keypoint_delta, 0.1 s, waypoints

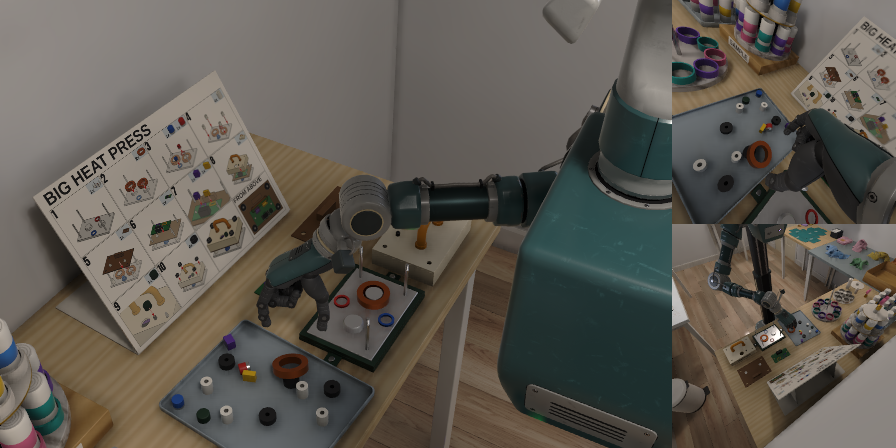R -71 925 819, 0 98 -19, -99 2 12, 47, tips 15 5 125, 15 89 126, 6 44 74, -9 40 66, -22 39 59. Base. Camera 1024, -1 66 75, 100 1 0

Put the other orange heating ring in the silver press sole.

R496506501497498493506497482t500500500i500500500m500500500r500500499l500500500 B500499500
